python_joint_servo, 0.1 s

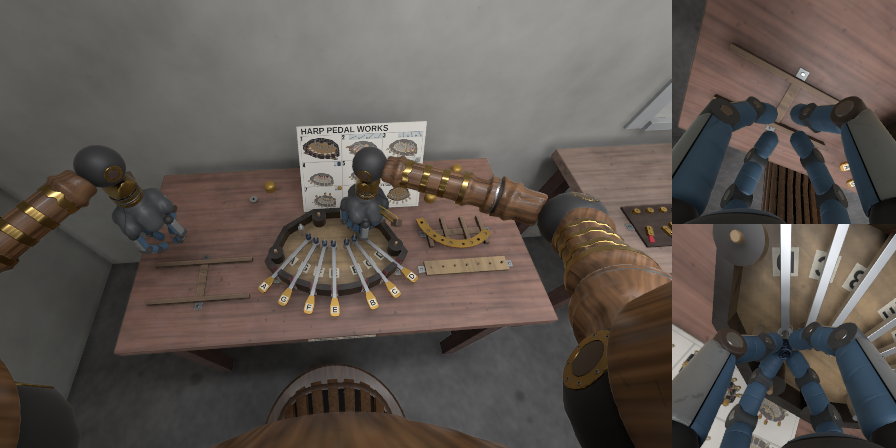R joints 44 58 -102 103 56 -87 -23, 597 -123 110, 0 -1 -100, 6 100 -1, 12, tips 0 -16 179, 21 0 177, 1 16 179, -15 0 179. L joints 80 65 -100 114 -117 92 19, 552 423 197, 0 0 -100, 96 -29 0, 27, tips 0 23 179, 23 0 179, 0 -23 178, -24 0 179. Torso joints 525. Base. Head -4 58. Camera 105 -3 934, 52 -4 -85, -8 -100 0
right.servo_j([0.772, 1.020, -1.785, 1.804, 0.980, -1.519, -0.400])
right.gripper.move(0.012)
right.move_thumb(0.000, -0.016, 0.179)
right.move_index(0.021, 0.000, 0.177)
right.move_middle(0.001, 0.016, 0.179)
right.move_ring(-0.015, 0.000, 0.179)
left.servo_j([1.399, 1.139, -1.741, 1.988, -2.035, 1.598, 0.324])
left.gripper.move(0.027)
left.move_thumb(0.000, 0.023, 0.179)
left.move_index(0.023, 0.000, 0.179)
left.move_middle(0.000, -0.023, 0.178)
left.move_ring(-0.024, 0.000, 0.179)
torso.move(0.525)
base.move(0.000, 0.000, 0.000)
head.move(-0.076, 1.013)

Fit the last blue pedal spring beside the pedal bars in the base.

right.servo_j([0.772, 1.004, -1.800, 1.780, 0.962, -1.497, -0.410])
right.gripper.move(0.000)
right.move_thumb(0.001, -0.011, 0.177)
right.move_middle(0.000, 0.010, 0.176)
right.move_ring(-0.014, 0.000, 0.178)
left.gripper.move(0.028)
left.move_thumb(0.000, 0.023, 0.178)
left.move_index(0.023, 0.000, 0.178)
left.move_middle(0.000, -0.024, 0.179)
left.move_ring(-0.023, 0.000, 0.179)
